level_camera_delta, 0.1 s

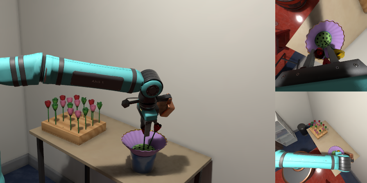R 60 523 1073, 0 96 28, -31 -27 91, 39. Base. Camera 735, 2 32 95, 100 -6 0

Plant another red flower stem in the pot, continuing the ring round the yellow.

R500497499 B500500500
